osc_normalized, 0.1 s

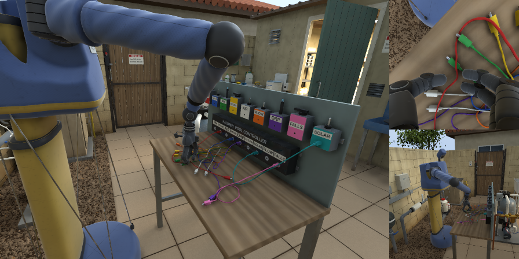R 573 -162 30, 0 0 -100, 62 78 0, 29, tips 0 -27 159, 15 25 160, -15 25 160. Base. Camera 278 -1074 550, 31 89 -33, 94 -33 2

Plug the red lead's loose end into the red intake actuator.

[0.000, 0.000, 0.000, 0.000, 0.000, 0.000, 0.60, 0.000, 0.000, 0.000, 0.000, 0.000, 0.000, 0.000, 0.000, 0.000, 0.000, 0.000, 0.000]
